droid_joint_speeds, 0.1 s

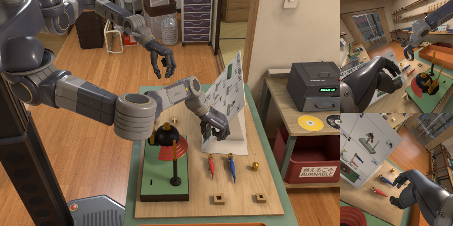R joints 34 85 -109 80 57 -58 72, 593 -176 201, -10 0 -99, 98 -19 -10, 32, tips 15 23 124, 24 70 125, 6 70 125, -10 41 66, -21 39 60. L joints 60 86 -101 111 88 -24 23, 464 66 330, -2 -49 -87, -83 49 -25, 19, tips 15 -30 125, 24 -63 125, 6 -63 126, -10 -40 66, -21 -39 60. Torso joints 717. Base. Camera 310 -951 975, 13 77 -63, 98 -19 -3

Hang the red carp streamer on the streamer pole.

[-0.22, -0.52, -0.18, -0.52, -0.39, 0.32, 0.10, 0.66, 0.000, 0.000, 0.000, 0.000, 0.000, 0.000, 0.000, 0.000, 0.000, 0.000, 0.000, 0.000, 0.000, 0.000, 0.000, 0.00, -0.02, -0.01, -0.01, -0.02, 0.01, 0.00, 0.80, 0.000, 0.000, 0.000, 0.000, 0.000, 0.000, 0.000, 0.000, 0.000, 0.000, 0.000, 0.000, 0.000, 0.000, 0.000, 0.006, 0.000, 0.000, 0.00]
